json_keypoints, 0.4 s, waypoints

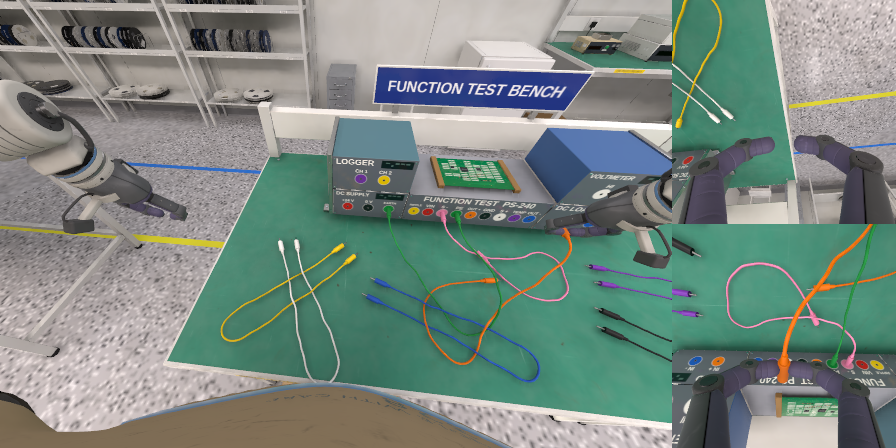R 426 -424 1014, 37 0 -93, 1 100 1, 6, tips 0 -12 130, 0 11 130. L 367 371 1043, 29 -3 -96, 10 99 0, 19, tips 0 18 130, 0 -17 130. Base. Camera 96 7 1383, 64 6 -77, 10 -99 0
{"right": {"points": [381.2, -424.1, 1125.8, 425.8, -437.4, 1014.4, 426.2, -410.9, 1014.5], "thumb": [0.0, -11.9, 129.5], "index": [0.0, 11.1, 130.4]}, "left": {"points": [332.2, 374.5, 1158.0, 368.9, 389.9, 1043.2, 365.0, 351.5, 1043.2], "thumb": [0.0, 18.2, 129.9], "index": [0.0, -17.0, 130.4]}, "base": [0.0, 0.0, 0.000]}

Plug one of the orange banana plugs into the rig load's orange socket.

{"right": {"points": [384.2, -426.5, 1124.8, 429.5, -437.2, 1013.8, 429.8, -417.2, 1013.7], "thumb": [0.0, -2.1, 123.7], "index": [0.0, -6.0, 120.1]}, "left": {"points": [331.8, 375.2, 1158.1, 368.5, 390.5, 1043.3, 364.6, 352.2, 1043.4], "thumb": [0.0, 17.9, 129.7], "index": [0.0, -17.3, 130.6]}, "base": [0.2, 0.0, 0.001]}
